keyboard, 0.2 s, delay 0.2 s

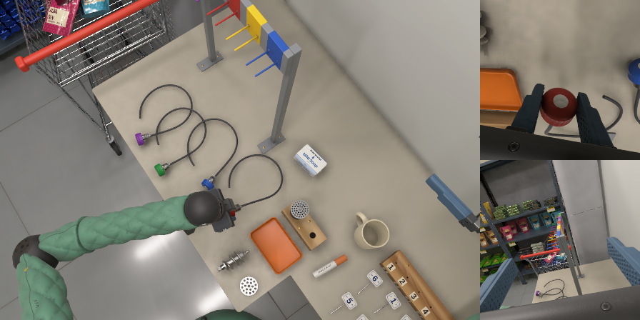R 338 618 179, -60 7 79, 80 5 60, 110. L -36 1231 201, 28 95 12, -38 0 93, 39. Camera 1312, 0 96 28, 100 0 0

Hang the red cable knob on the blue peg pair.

L> a3 r55 w10 i2 e3 x38
